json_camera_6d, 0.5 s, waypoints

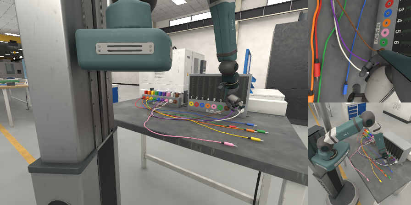R 430 43 722, 53 83 -16, 0 19 98, 11, tips 18 28 106, 18 65 107, 6 43 74. Base. Camera 260, 0 -98 -20
{"arm": {"position": [0.430, 0.043, 0.722], "rotation": [-0.849, 0.518, -0.102, -0.001, 0.192, 0.981], "gripper": 0.011, "thumb": [0.018, 0.028, 0.106], "index": [0.018, 0.065, 0.107], "middle": [0.006, 0.043, 0.074]}, "base": [0.000, 0.000, 0.000]}

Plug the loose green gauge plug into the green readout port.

{"arm": {"position": [0.456, 0.080, 0.652], "rotation": [-0.782, 0.396, 0.481, 0.485, -0.098, 0.869], "gripper": 0.012, "thumb": [0.018, 0.028, 0.106], "index": [0.018, 0.065, 0.107], "middle": [0.006, 0.043, 0.074]}, "base": [0.000, 0.000, 0.001]}
